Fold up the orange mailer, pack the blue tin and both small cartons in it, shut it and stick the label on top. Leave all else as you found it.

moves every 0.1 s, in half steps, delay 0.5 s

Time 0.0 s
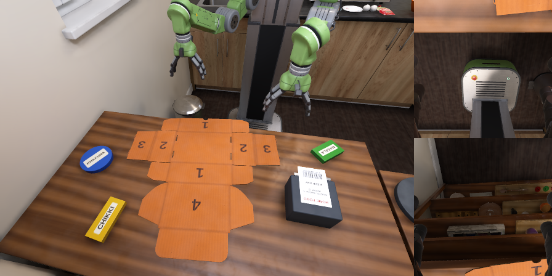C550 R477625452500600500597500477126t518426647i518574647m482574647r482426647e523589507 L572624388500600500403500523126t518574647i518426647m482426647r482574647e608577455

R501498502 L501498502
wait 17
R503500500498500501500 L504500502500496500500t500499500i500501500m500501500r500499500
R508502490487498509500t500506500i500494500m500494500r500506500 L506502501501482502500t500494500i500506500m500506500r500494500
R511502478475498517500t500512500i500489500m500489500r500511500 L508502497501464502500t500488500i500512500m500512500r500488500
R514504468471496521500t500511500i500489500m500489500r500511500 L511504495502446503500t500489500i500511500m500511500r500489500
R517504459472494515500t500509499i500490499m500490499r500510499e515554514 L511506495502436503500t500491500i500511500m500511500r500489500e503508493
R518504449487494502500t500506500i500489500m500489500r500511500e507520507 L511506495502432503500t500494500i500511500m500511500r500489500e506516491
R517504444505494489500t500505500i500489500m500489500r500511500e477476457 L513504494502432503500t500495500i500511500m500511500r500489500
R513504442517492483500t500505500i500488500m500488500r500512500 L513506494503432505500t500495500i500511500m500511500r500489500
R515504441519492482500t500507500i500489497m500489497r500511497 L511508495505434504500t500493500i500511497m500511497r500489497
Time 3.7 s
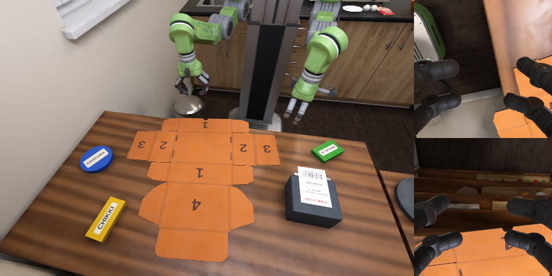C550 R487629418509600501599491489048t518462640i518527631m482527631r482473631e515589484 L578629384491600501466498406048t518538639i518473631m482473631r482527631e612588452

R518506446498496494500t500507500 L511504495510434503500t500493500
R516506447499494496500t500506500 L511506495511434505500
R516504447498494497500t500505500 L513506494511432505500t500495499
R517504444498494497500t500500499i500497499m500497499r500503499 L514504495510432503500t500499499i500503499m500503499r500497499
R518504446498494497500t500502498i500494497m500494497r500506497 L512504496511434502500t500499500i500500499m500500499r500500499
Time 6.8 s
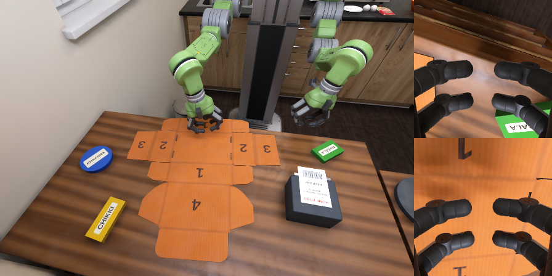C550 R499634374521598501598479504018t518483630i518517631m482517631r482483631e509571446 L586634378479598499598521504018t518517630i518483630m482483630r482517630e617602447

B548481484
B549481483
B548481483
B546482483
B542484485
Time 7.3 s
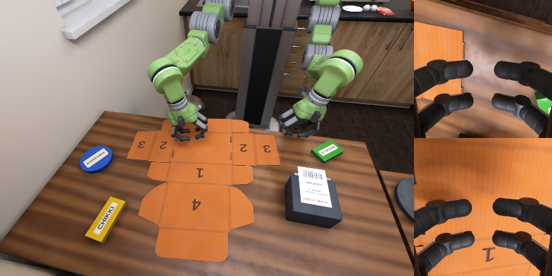C550 R481634361521598501598479500018t518483630i518517631m482517631r482483631e495571434 L569635361479598500598521500018t518517630i518483630m482483630r482517630e603602430

B536487487
B529489490
B520492493
B511496496
hold
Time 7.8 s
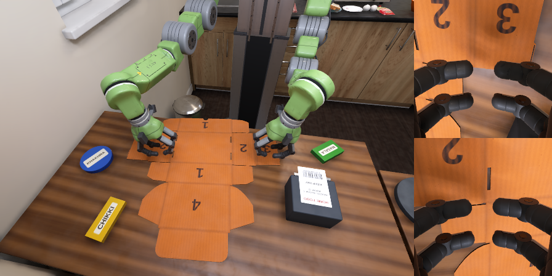C550 R456634347521598499598479494018t518483630i518517631m482517631r482483631e475571419 L544634342480598502598521494018t518517630i518483630m482483630r482517630e582602409

hold
hold
hold
hold
hold
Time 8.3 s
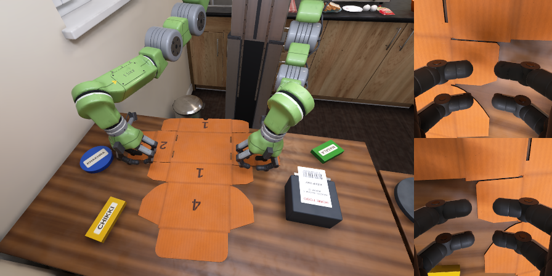C550 R446634342521598499597479492018t518483630i518517631m482517631r482483631e467572413 L534634335480598502598520492018t518517630i518483630m482483630r482517630e574602401

hold
hold
hold
hold
R506520501 L504520499
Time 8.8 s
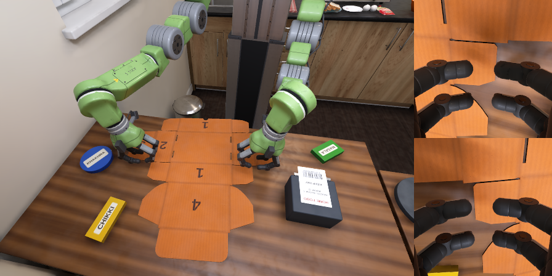C550 R447634342521598499597479492018t518483630i518517631m482517631r482483631e467571413 L535634335479598502598521492018t518517630i518483630m482483630r482517630e574602400

R506540498 L506540498
R508550497 L509550499
R508546497 L509544499498498501500
R506536501 L506536501
R504526502 L502526503
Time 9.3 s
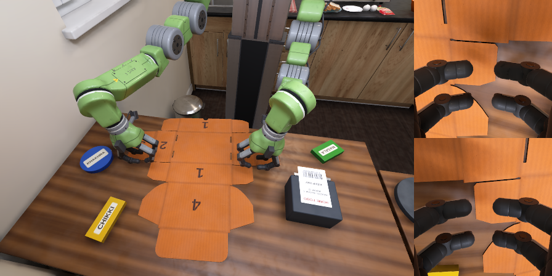C550 R447635342521598499598479492018t518483630i518517631m482517631r482483631e467572413 L535636335479598502598521492018t518517630i518483630m482483630r482517630e574603401

R503518505 L500520503
R503514505 L498514501
L501508502
L501502502
R502498503
